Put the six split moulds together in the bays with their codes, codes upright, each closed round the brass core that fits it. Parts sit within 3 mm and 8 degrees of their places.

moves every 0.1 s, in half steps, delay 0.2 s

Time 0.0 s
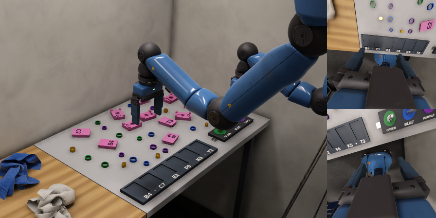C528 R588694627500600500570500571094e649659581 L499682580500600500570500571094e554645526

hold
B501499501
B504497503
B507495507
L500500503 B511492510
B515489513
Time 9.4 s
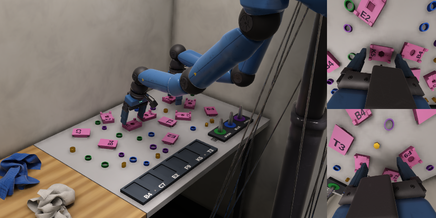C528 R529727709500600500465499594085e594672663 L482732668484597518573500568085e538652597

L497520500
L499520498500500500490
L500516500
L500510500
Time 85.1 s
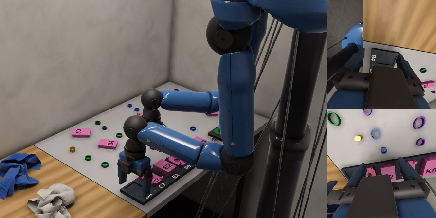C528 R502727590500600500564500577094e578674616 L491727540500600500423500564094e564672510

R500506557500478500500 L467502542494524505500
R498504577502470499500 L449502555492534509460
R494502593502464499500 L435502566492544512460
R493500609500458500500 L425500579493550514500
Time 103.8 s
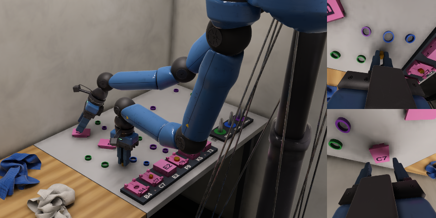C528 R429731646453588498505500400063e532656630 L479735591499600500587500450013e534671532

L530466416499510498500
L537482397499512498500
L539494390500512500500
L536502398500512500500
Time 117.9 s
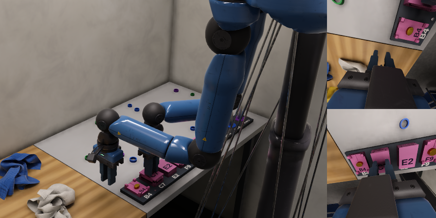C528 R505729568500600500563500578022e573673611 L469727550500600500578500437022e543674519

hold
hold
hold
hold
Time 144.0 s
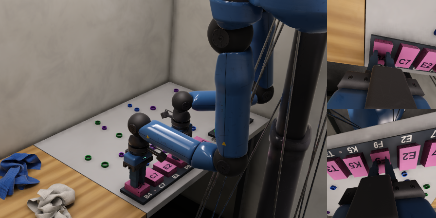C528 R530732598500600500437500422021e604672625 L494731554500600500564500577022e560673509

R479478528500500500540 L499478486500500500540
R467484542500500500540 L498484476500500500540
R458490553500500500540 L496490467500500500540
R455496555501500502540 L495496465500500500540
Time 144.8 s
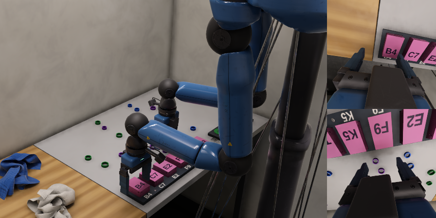C528 R516727614500600500437500422094e595673619 L492727543500600500564500577094e564672509

R492500509 L500500487
R495500504
hold
hold
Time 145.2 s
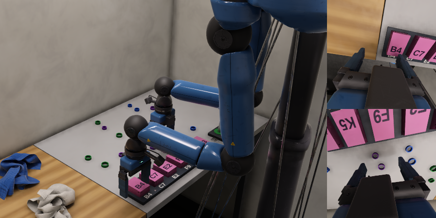C528 R514727617500600500437500422094e593674618 L492727540500600500564500577094e565672509

hold
hold
hold
hold
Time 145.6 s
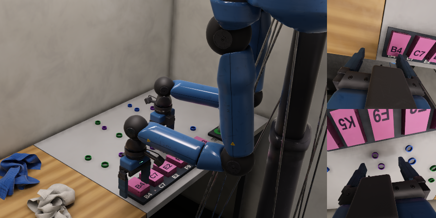C528 R514727617500600500437500422094e593674618 L492727541500600500564500577094e565672509

hold
hold
hold
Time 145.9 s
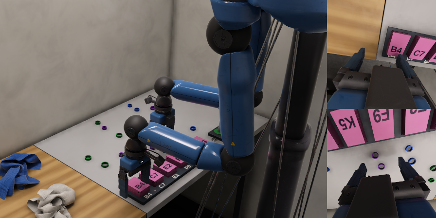C528 R514727617500600500437500422094e593674618 L492727541500600500564500577094e565672509

hold
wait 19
L500500500
done
